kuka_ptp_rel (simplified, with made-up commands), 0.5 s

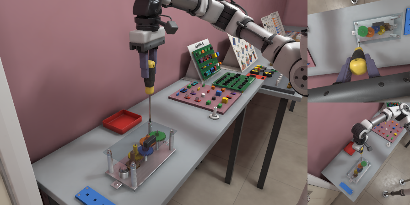R joints 9 106 -72 104 -68 104 77, 553 325 1052, -1 -2 -100, -39 92 -1, 31. Torso joints 589. Base. Camera 12 692 1275, 73 -52 -44, -58 -82 1

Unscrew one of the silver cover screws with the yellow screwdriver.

PTP_REL {A1 -0.16, A2 0.87, A3 -0.55, A4 0.45, A5 -0.05, A6 -0.44, A7 -61.95}
GRIP(21.6)
